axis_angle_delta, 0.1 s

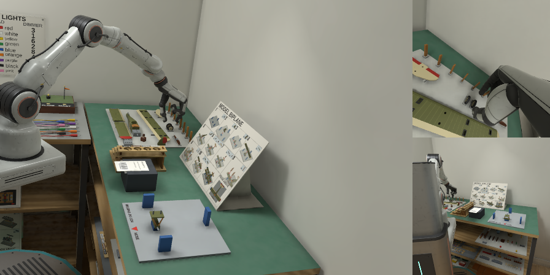R 836 13 72, -1 0 -100, 87 -49 0, 23, tips 21 36 176, 22 98 178, 9 62 105, -14 57 94, -30 55 85. Base. Camera -599 -1291 793, 74 56 -38, 64 -75 16

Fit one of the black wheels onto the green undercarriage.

position: 0.0 0.1 -0.4; rotation: 0.14 -0.95 -0.27 0.3; gripper: 2.2; thumb: 0.0 0.0 0.0; index: 0.0 -0.1 0.0; middle: 0.0 0.0 0.0; ring: 0.0 0.0 0.0; little: 0.1 0.0 0.0
base: 0.0 0.0 0.0
